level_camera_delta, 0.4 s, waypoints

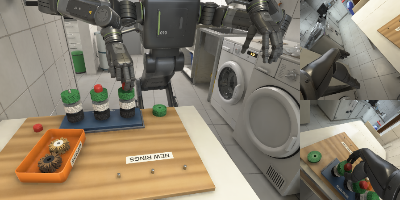R -83 252 557, -1 100 0, 43 1 -90, 38, tips 15 20 125, 24 73 126, 6 73 125, -10 41 63, -21 39 57. L 371 162 614, 0 100 0, -20 0 98, 96, tips 15 12 123, 21 -106 124, 4 -106 125, -13 -107 122, -28 -104 102. Base. Camera 421, 0 49 87, 100 -1 0

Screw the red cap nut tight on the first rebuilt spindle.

R500500499500432499501t500499500i500501500m500500500r500499502l501500502 L500500500 B500500500
